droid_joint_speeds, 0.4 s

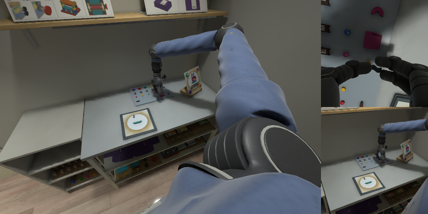R joints 107 60 -123 87 -72 8 -51, 766 -598 857, -1 -1 -100, -97 22 0, 10, tips 0 -17 159, 15 10 159, -15 22 160. Torso joints 674. Camera 118 -63 1494, 54 -48 -69, -66 -75 0

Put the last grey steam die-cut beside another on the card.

[-0.04, -0.06, 0.12, 0.43, -0.03, -0.13, 0.50, 0.95, 0.000, 0.000, 0.000, 0.000, 0.000, 0.000, 0.000, 0.000, 0.000, -0.002]
